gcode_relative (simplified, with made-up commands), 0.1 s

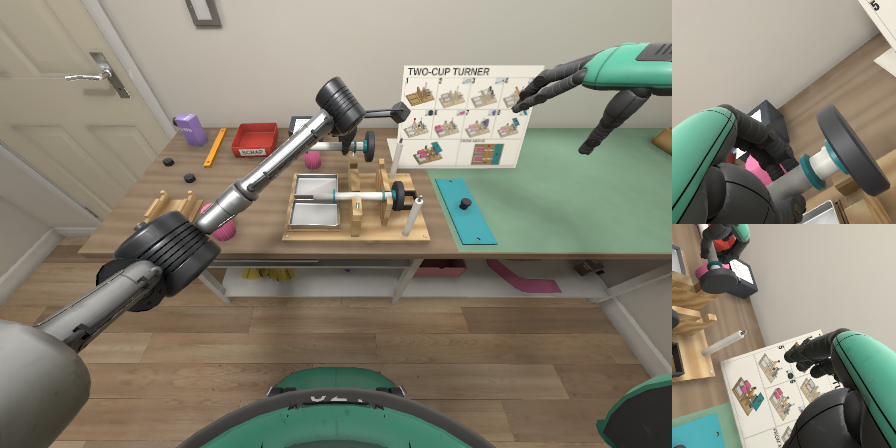R 470 -348 313, 41 -6 -91, 68 69 26, 96, tips 15 -12 123, 21 106 124, 4 106 125, -13 107 122, -28 104 102. L 630 -22 175, 26 0 -97, -97 0 -26, 15, tips 15 -32 124, 23 -62 125, 6 -62 125, -10 -43 56, -22 -42 51. Base. Head 0 46. Camera 123 0 495, 62 0 -78, 0 -100 0

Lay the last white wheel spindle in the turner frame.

T2 G91 G1 X1.5 Y-18.4 Z-7.5 A0.0 B0.0 C0.0 S0.6
